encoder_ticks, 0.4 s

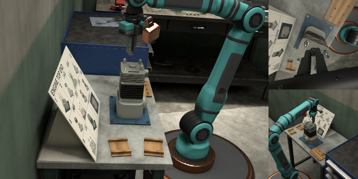R joints -9 -19 105 0 94 -115, 448 63 274, -1 0 -100, -83 -56 1, 12. Camera 665 1305 728, -17 -88 -45, -98 15 9
1943,1831,3246,2048,3118,744,12

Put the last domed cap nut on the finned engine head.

1853,1872,3235,2047,3089,418,0
